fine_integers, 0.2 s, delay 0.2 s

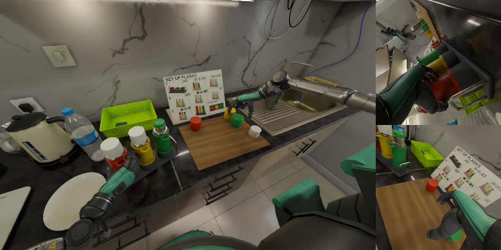R 456 -467 167, -10 17 -98, 85 52 0, 79, tips 15 -1 124, 24 94 126, 7 94 125, -9 40 66, -22 39 59. L 433 98 106, 98 12 -18, -13 99 1, 61, tips 15 -9 124, 21 -84 125, 4 -85 125, -12 -85 121, -27 -84 109. Base. Head -23 40. Camera 94 -33 551, 68 -30 -67, -39 -92 1
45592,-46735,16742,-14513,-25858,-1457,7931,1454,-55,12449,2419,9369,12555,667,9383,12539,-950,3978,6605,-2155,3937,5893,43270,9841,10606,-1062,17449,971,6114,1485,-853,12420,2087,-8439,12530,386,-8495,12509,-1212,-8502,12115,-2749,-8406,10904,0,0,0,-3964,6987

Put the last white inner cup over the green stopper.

43487,-56142,13948,-14975,-26919,-565,7937,1461,-46,12452,2415,9388,12553,663,9402,12540,-953,3978,6612,-2142,3935,5861,43269,9844,10626,-1082,17441,950,4565,1581,-3706,12017,2044,-7026,12410,395,-7773,12405,-1238,-8022,12135,-2750,-8293,10928,-2,12,0,-3966,6986
